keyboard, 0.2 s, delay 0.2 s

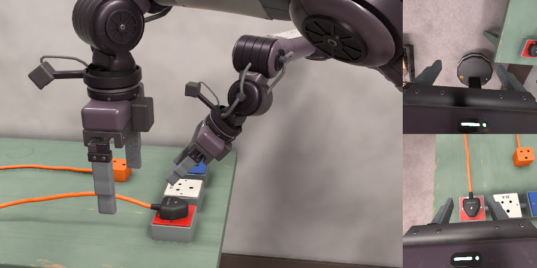R -52 457 865, -66 74 9, 14 0 99, 66. L -108 319 573, 0 100 0, 14 0 99, 110. Camera 603, 0 40 91, 100 1 0

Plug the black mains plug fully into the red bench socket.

esc
